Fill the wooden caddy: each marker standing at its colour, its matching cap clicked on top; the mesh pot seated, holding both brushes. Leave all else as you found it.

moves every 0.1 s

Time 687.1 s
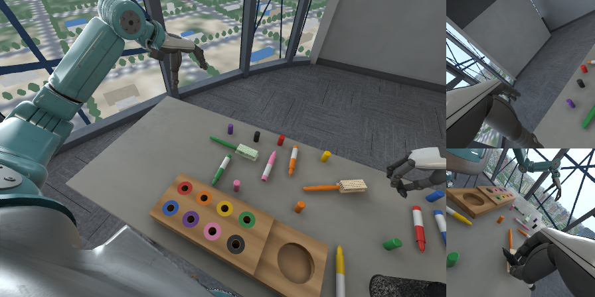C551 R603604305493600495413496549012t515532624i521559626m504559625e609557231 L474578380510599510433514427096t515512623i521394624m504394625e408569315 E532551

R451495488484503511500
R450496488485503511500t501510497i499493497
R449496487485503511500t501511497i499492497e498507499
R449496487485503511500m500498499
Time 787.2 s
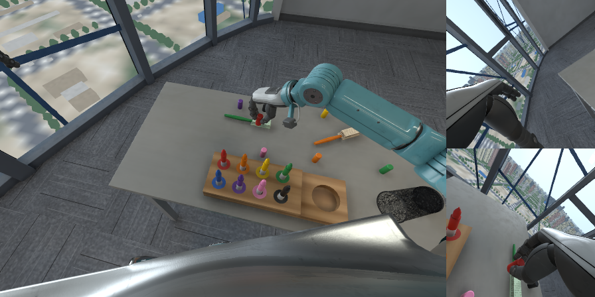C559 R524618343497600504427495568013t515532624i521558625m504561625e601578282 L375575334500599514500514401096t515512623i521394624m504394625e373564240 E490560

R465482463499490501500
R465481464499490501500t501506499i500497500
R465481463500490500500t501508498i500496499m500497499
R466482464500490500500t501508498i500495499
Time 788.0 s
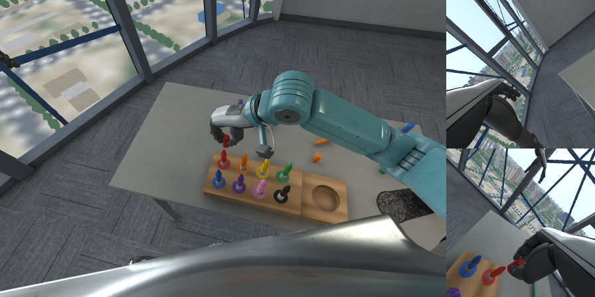C559 R499607317496600503412495548012t515532624i521558625m504560625e590582288 L375575334500599514500514401096t515512623i521394624m504394625e373564240 E490560

R498502498500499501500t500503500i500499500m500498500
Rm500499500
hold
R500501500t500502499i500499499
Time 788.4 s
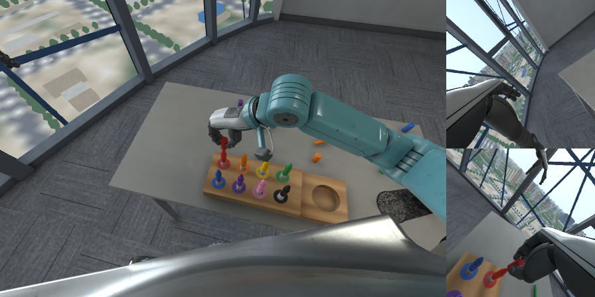C559 R498608316495600503412494547013t515532625i521559626m504561626e589583288 L375575334500599514500514401096t515512623i521394624m504394625e373564240 E490560

R500504500499500499500
R499506500499500498500
R499508500t500501499
R499510500t500503499i500499500
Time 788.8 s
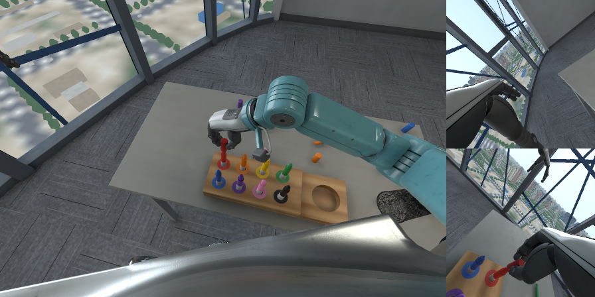C559 R498610316497600502412496547014t515531624i521559625m504561625e589583288 L375575334500599514500514401096t515512623i521394624m504394625e373564240 E490560

R500511500t500505499i500498500m500498499
R500511500t501508498i500496499m500497498
R500510500
R500509500t500505499i500498499m500498499
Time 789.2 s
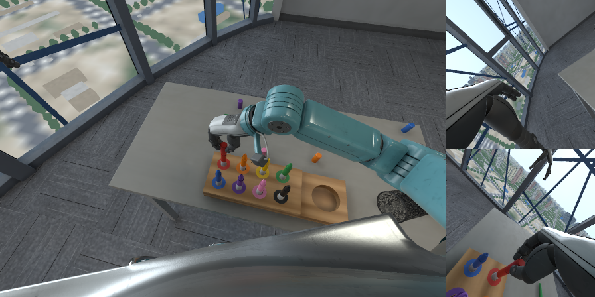C559 R498614316497600502412496547012t516532624i521558625m504560625e589585286 L375575334500599514500514401096t515512623i521394624m504394625e373564240 E490560

R500506500t500501500i500499500m500499500
R500503500t500499500i500501500m500501500
Rt500498500i500502500m500502500
R500501500t500498500i500503500m500502500
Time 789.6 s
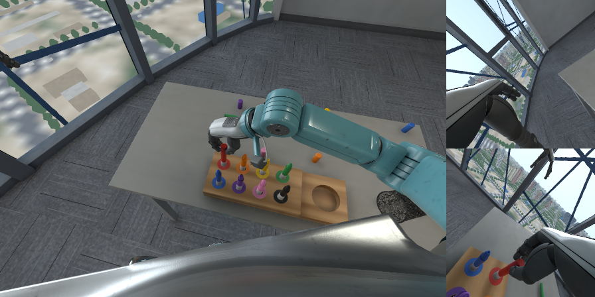C559 R498616316497600502412496547015t515531624i521559625m504562625e589585285 L375575334500599514500514401096t515512623i521394624m504394625e373564240 E490560

Rt500497500i500503500m500503500
Rt500494500i500508500m500506500
Rt500494500i500509500m500507500
hold
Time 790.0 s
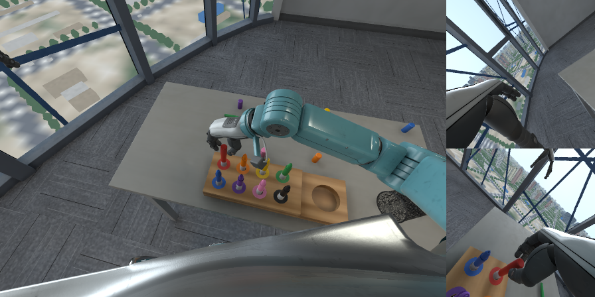C559 R498616316497600502412496547027t515525624i521567625m504568625e589585285 L375575334500599514500514401096t515512623i521394624m504394625e373564240 E490560

hold
R500487500
R501476499499500499500
R504478498498500497500
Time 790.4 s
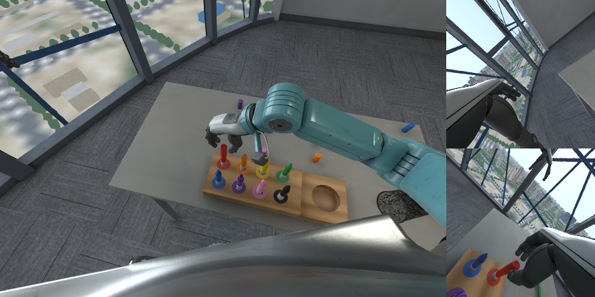C559 R498611316497600501412497547032t515523624i522570625m504570625e589584287 L375575334500599514500514401096t515512623i521394624m504394625e373564240 E490560

R508487496497500494500
R511496495496500493500
R511502495496500493500
R507506497
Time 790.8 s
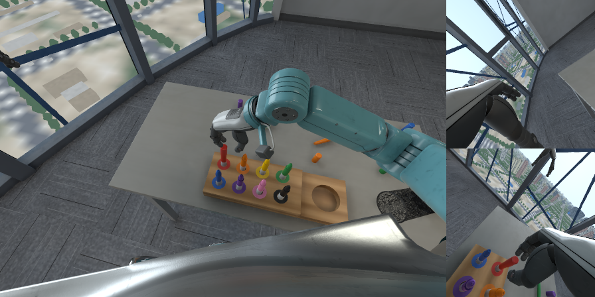C559 R503609314506600496412507547032t515523624i522570625m504570625e588581290 L375575334500599514500514401096t515512623i521394624m504394625e373564240 E490560

R502508499
R500510499
R501511500
R502514499500500499500
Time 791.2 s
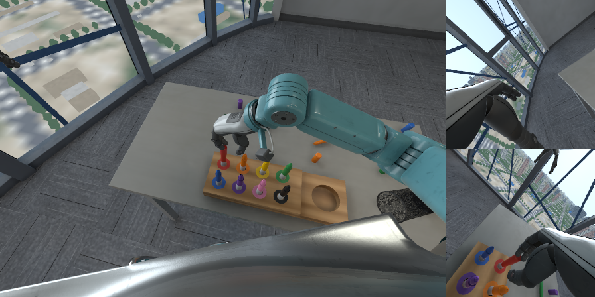C559 R503611314506600496412507547030t515523624i521568625m504568624e589582289 L375575334500599514500514401096t515512623i521394624m504394625e373564240 E490560

R503517499m501502501
R504516499i499504502m501504502
R504513499i500507503m501506503
R502502500i500510503m500507503
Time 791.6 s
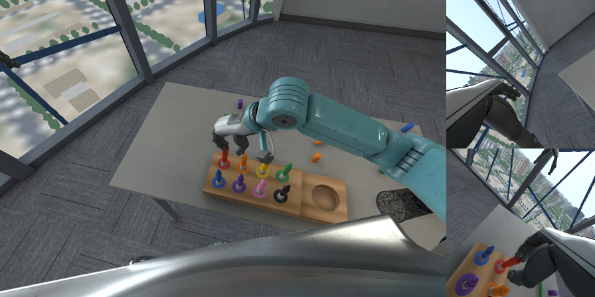C559 R503612314505600498412506547026t515523624i521563623m505566623e590582288 L375575335500599514500514401096t515512623i521394624m504394625e373564240 E490560

R501491501i500512503m500508503
R500491501i500510502m500506502
R500494500i500502500m500500501
Ri500497499m500497499
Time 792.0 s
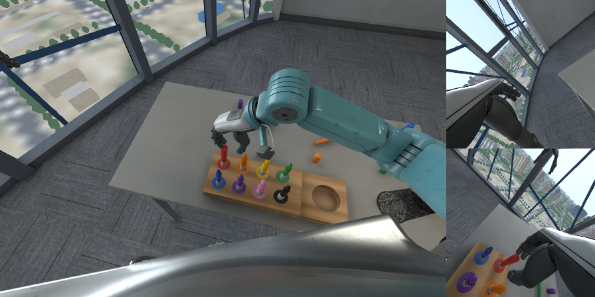C559 R503609314508600496412508547036t515523624i521575626m505574626e588581290 L375575334500599514500514401096t515512623i521394624m504394625e373564240 E490560

Ri500496499
hold
Ri500498500
R500498501t500498500i500501500m500502500
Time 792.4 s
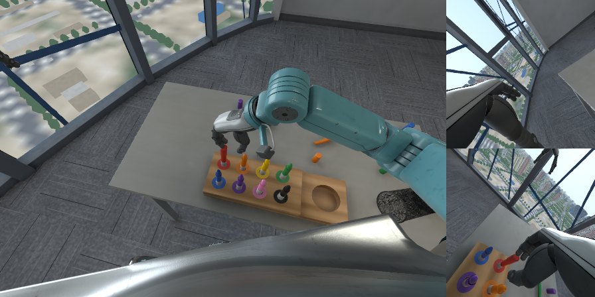C559 R503609314508600496412509547033t515523624i521571625m505571625e588581290 L375575334500599514500514401096t515512623i521394624m504394625e373564240 E490560

R500491504500502500500
R501485510500505500500
R504493523501510501500i500501500
R506507537502514502500
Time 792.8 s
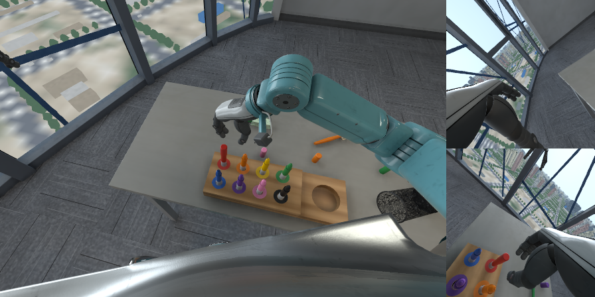C559 R504606321506600496418507556036t515521624i521573625m505573625e588580292 L375575334500599514500514401096t515512623i521394624m504394625e373564240 E490560

R508516544503517502500
R508518546503518501500
R508518546503518501500
R507519546503517502500
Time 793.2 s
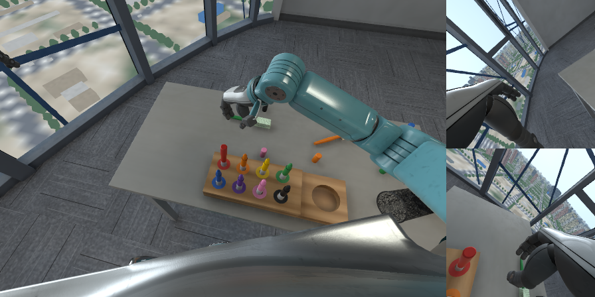C559 R508613340503600498434504575037t515521624i521573625m505573625e586581291 L375575334500599514500514401096t515512623i521394624m504394625e373564240 E490560

R507519546503517502500
R508519547503518502500
R508518547503518502500
R507518546504518502500
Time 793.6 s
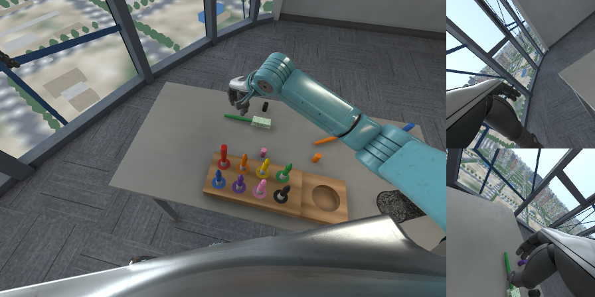C559 R511621360500600501456500590037t515521624i521573625m505573625e579583293 L375575334500599514500514401096t515512623i521394624m504394625e373564240 E490560

R507518546504518502500e478499509
R507519546503517501500
R507518545503514501500
R506517540502510501500
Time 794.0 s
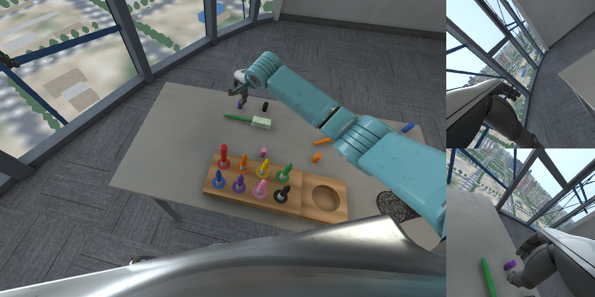C559 R514629379499600504477496597037t515521624i521573625m505573625e569582297 L375575334500599514500514401096t515512623i521394624m504394625e373564240 E490560

R504517529
R502516516
R501510507
R500503502
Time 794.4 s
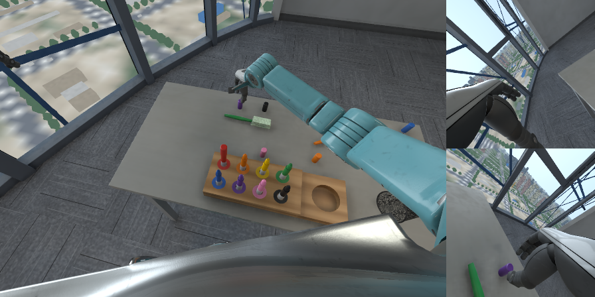C559 R515634385499600504479495598037t515521624i521573625m505573625e562580300 L375575334500599514500514401096t515512623i521394624m504394625e373564240 E490560

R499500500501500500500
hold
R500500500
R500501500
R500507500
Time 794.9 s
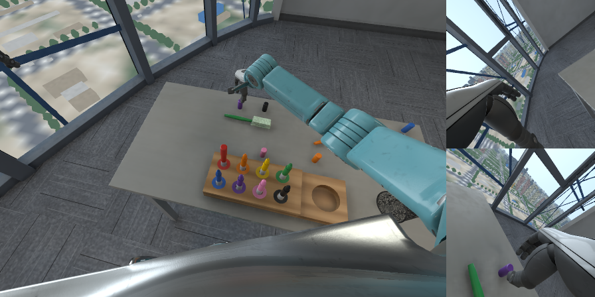C559 R515634385499600505479495598037t515521624i521573625m505573625e562580300 L375575334500599514500514401096t515512623i521394624m504394625e373564240 E490560

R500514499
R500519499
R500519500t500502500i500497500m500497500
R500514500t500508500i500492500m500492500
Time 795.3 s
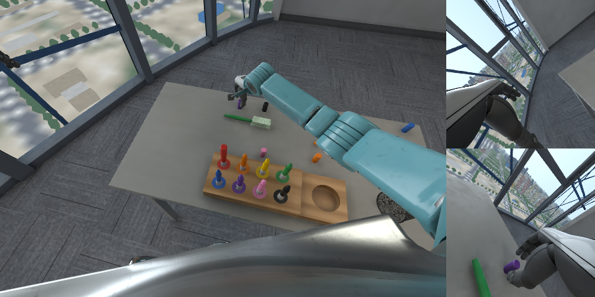C559 R515641385499600505479495598036t515522624i521572625m505572625e560581299 L375575334500599514500514401096t515512623i521394624m504394625e373564240 E490560

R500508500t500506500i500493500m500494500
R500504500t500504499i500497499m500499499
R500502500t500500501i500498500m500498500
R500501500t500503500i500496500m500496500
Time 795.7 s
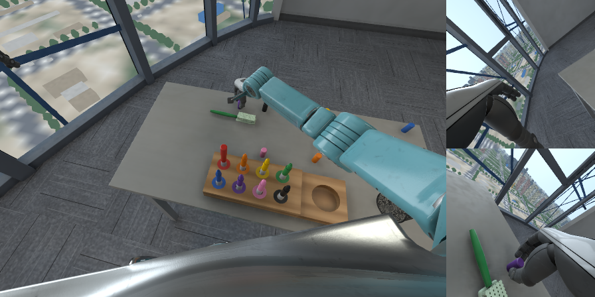C559 R515644385499600505479495598024t515527624i521566625m505567625e559581299 L375575334500599514500514401096t515512623i521394624m504394625e373564240 E490560

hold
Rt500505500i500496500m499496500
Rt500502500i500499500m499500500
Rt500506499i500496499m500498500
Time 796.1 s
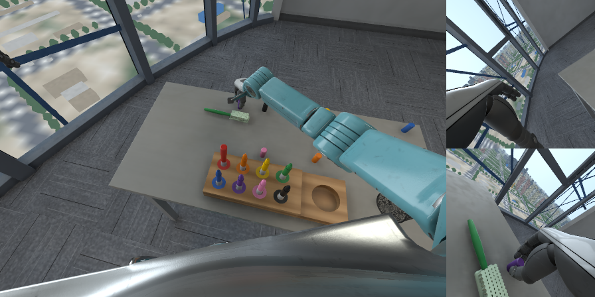C559 R515644385499600505479495598016t515531624i521561625m504562625e558581299 L375575334500599514500514401096t515512623i521394624m504394625e373564240 E490560

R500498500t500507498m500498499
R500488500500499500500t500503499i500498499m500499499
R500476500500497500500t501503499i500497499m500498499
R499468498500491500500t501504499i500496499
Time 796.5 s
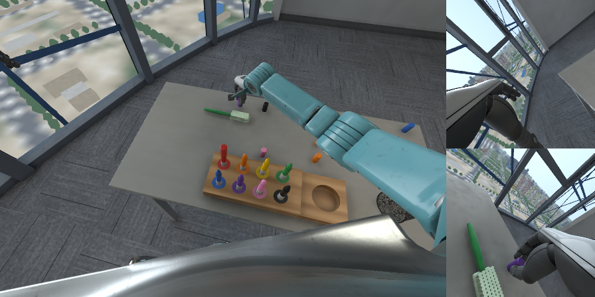C559 R515639385499600505477495597014t515533624i521561625m504562625e561581299 L375575334500599514500514401096t515512623i521394624m504394625e373564240 E490560

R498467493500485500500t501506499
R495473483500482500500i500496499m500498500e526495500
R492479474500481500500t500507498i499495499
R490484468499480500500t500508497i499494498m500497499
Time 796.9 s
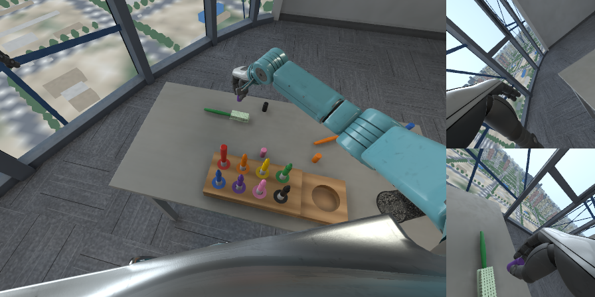C559 R512627379498600505455494589013t515533624i521560625m504561625e571579299 L375575334500599514500514401096t515512623i521394624m504394625e373564240 E490560

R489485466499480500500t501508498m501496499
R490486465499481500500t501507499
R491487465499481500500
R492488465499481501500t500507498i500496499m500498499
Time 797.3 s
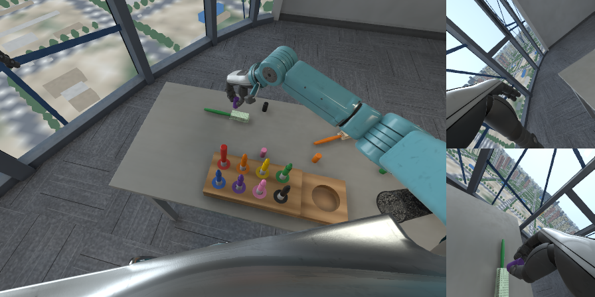C559 R508621364497600504431495573012t515533625i521559625m504561625e580579296 L375575334500599514500514401096t515512623i521394624m504394625e373564240 E490560

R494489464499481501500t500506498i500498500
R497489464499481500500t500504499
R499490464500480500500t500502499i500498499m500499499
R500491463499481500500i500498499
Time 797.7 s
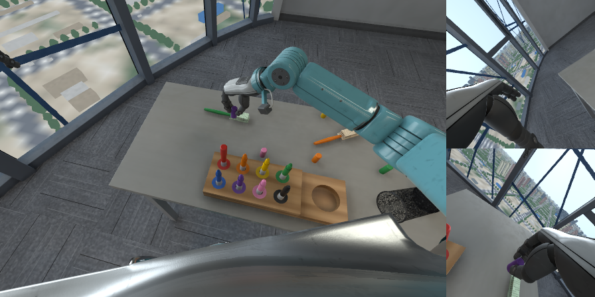C559 R507616349496600504414494550013t515532624i521560625m504561625e587578294 L375575334500599514500514401096t515512623i521394624m504394625e373564240 E490560

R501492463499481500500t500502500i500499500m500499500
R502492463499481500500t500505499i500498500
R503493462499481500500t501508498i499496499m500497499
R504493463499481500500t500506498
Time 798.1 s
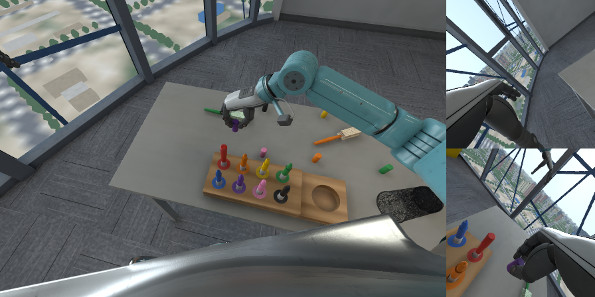C559 R507612333495600502403495525013t515533624i521560625m504561625e594576291 L375575334500599514500514401096t515512623i521394624m504394625e373564240 E490560

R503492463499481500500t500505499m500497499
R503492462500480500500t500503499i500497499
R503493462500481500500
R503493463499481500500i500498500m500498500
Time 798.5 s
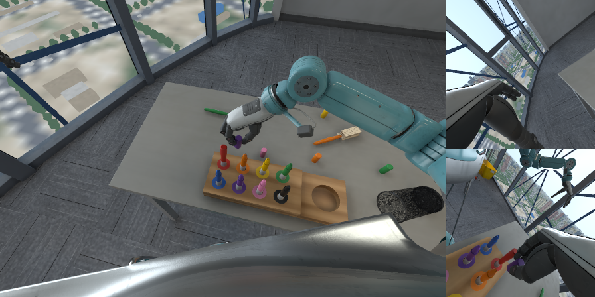C559 R509609316495600501400495496013t515532624i521559625m504561625e598574289 L375575334500599514500514401096t515512623i521394624m504394625e373564240 E490560

R503492463499481500500i500499500m500499500
R503492465499482500500
R503494468499483500500t500503499
R502501476500487500500t500502500
